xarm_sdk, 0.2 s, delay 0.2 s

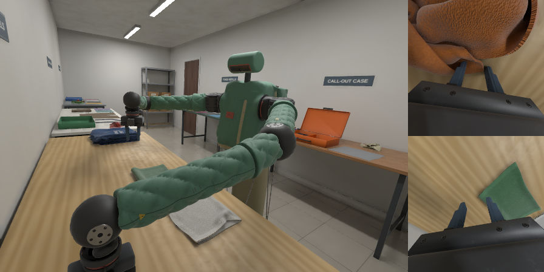R 673 -315 982, 0 0 -100, -72 69 0, 45. L 1065 310 815, 0 0 -100, -97 24 0, 43. Base. Camera 1166 644 1264, -72 -65 -24, -68 74 6
right.set_servo_cartesian([673.3, -314.8, 982.0, -179.8, -0.2, -133.8])
right.set_gripper_position(351)
left.set_servo_cartesian([1065.2, 310.4, 815.2, -179.8, -0.1, -103.8])
left.set_gripper_position(330)
base.move(0.0, 0.0, 0.0)

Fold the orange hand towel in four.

right.set_servo_cartesian([673.2, -314.6, 982.2, -179.8, -0.2, -133.8])
left.set_servo_cartesian([1068.5, 309.4, 812.5, -180.1, -0.1, -103.7])
left.set_gripper_position(261)
